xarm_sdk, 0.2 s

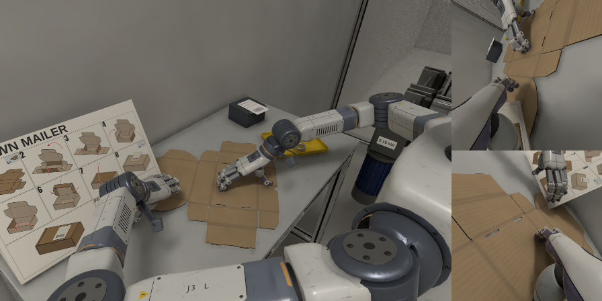R 520 -75 -3, 2 2 -100, 49 87 3, 96, tips 14 -37 105, 21 130 107, 4 130 108, -13 131 105, -30 124 84. L 609 205 23, 37 -4 -93, -11 99 -9, 96, tips 15 36 106, 21 -130 107, 4 -131 108, -13 -131 104, -31 -125 84. Base. Camera 41 519 675, 57 -58 -57, -68 -73 7
right.set_servo_cartesian([519.9, -75.5, -3.0, 178.4, 0.4, 150.8])
right.set_gripper_position(850)
right.move_thumb(14.4, -37.3, 104.6)
right.move_index(20.7, 129.7, 106.7)
right.move_middle(3.7, 130.0, 108.2)
right.move_ring(-12.7, 130.6, 104.9)
right.move_little(-30.4, 124.2, 84.4)
left.set_servo_cartesian([609.0, 205.2, 22.7, -174.7, 21.2, -171.7])
left.set_gripper_position(850)
left.move_thumb(15.0, 36.4, 106.2)
left.move_index(20.7, -129.5, 107.0)
left.move_middle(4.0, -131.0, 108.0)
left.move_ring(-12.8, -130.5, 104.1)
left.move_little(-30.5, -124.7, 83.7)
base.move(0.0, 0.0, 0.0)

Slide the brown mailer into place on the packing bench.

right.set_servo_cartesian([521.3, -78.3, 8.0, 179.1, 0.0, 150.8])
right.move_thumb(15.2, -36.5, 104.6)
right.move_index(21.1, 130.0, 107.2)
right.move_middle(3.8, 125.1, 111.1)
right.move_ring(-12.6, 130.3, 105.1)
right.move_little(-30.9, 124.6, 83.7)
left.set_servo_cartesian([609.5, 225.1, 17.8, -177.0, 22.1, -174.0])
left.move_thumb(15.1, 36.9, 106.1)
left.move_index(20.6, -129.5, 106.9)
left.move_middle(3.4, -130.6, 107.7)
left.move_ring(-12.8, -130.6, 104.1)
left.move_little(-30.3, -124.7, 83.6)
base.move(0.0, 0.1, 0.0)
